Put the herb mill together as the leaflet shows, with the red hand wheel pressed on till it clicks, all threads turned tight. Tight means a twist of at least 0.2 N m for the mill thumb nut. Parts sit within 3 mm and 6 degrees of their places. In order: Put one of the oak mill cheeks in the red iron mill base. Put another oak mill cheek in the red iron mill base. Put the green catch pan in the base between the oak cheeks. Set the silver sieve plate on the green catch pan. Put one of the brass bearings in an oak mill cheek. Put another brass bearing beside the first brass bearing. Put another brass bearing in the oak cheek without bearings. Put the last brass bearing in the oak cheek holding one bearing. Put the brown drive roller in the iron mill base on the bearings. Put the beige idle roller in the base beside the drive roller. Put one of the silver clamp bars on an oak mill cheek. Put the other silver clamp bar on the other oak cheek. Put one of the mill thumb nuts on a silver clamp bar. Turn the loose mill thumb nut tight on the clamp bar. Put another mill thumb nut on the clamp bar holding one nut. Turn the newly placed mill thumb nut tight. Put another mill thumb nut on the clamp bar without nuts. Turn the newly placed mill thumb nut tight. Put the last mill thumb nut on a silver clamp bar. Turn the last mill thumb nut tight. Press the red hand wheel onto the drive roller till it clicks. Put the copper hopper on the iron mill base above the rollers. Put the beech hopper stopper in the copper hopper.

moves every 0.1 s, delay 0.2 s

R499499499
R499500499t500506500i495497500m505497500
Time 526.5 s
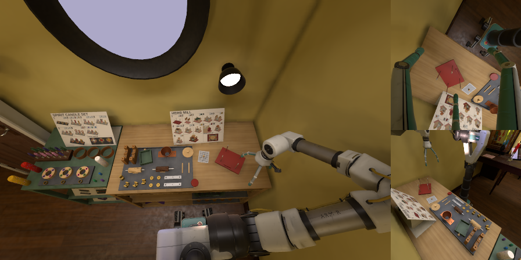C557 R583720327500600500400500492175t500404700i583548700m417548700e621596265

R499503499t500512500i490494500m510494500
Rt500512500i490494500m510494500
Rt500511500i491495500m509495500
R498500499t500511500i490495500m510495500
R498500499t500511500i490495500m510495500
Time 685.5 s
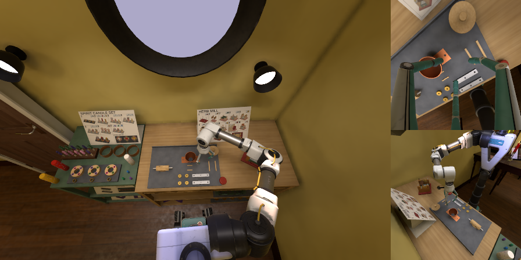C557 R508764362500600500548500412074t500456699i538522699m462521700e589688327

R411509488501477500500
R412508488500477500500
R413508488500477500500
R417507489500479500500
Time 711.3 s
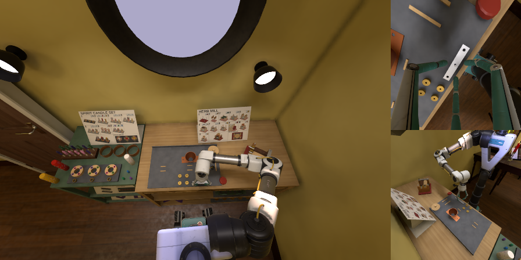C557 R508782324500600500503500400050t500469700i527516700m473516700e596696319

R499511499
hold
hold
hold
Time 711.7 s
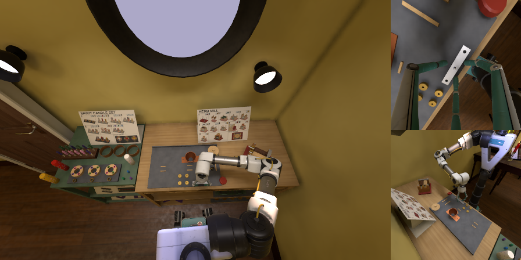C557 R509787324500600500503500400050t500469700i527516700m473516700e596698319

hold
Rt500514500i490494500m510494500
Rt500513500
Rt500514500i492495500
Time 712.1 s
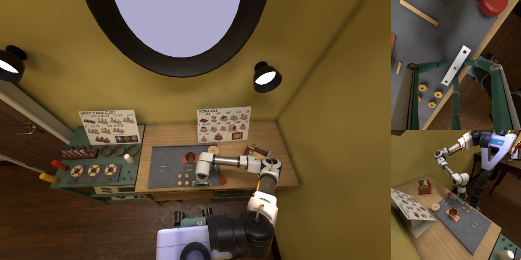C557 R509788324500600500503500400050t500469700i527516700m473516700e596698318

Rt500510499i496498499
Rt500515498i496496499m504497499
Rt500517497i495494498m505494498
Rt500518495i495491497m506491497
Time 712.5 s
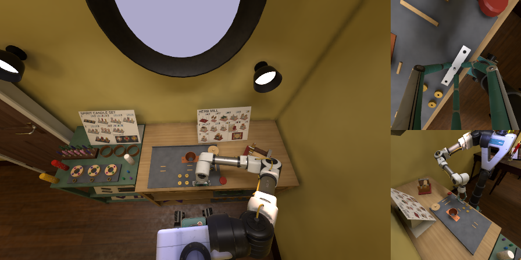C557 R509788324500600500503500400029t500482701i518513700m481513700e596698318

Rt500520493i494487496m507487496
Rt500521492i493483495m507484495
Ri493480495m507481495
hold
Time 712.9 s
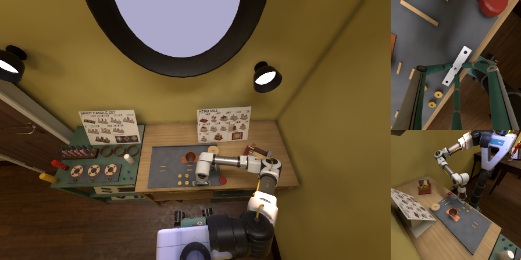C557 R509788324500600500503500400027t500484701i518514700m482514700e596698318

hold
R499491499
R501482500500501500500
R509472505500505500500
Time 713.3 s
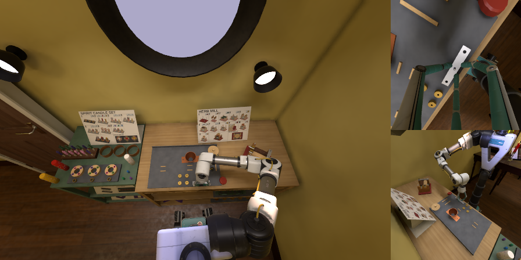C557 R509788324500600500503500400027t500483701i518511699m482512699e596698319

R521467511500510500500
R536468520500520499500
R549473528500530499500
R558477533500538499500
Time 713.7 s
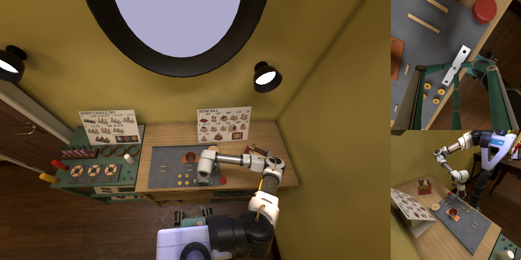C557 R513780326500600500497500400027t500482701i518511699m483512699e599695318

R562480535500542499500
R564480536500544499500
R564480536500544499500e538475469
R564480537500544499500e534474471
